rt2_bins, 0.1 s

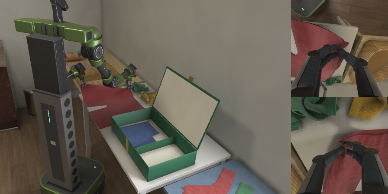R 681 -217 81, 0 0 -100, -63 -78 0, 0, tips 0 4 141, 12 21 145, -12 21 145. L 422 123 140, 22 -3 -97, 62 78 12, 0, tips 0 3 145, 12 -11 147, -12 -11 147. Base. Camera -1362 -1184 1185, 82 31 -47, 38 -92 5

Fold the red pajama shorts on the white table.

0 126 126 130 128 128 128 255 128 128 128 128 128 128 128 128 128 126 125 134 128 126 128 255 128 128 128 128 128 128 128 128 128 128 128 128
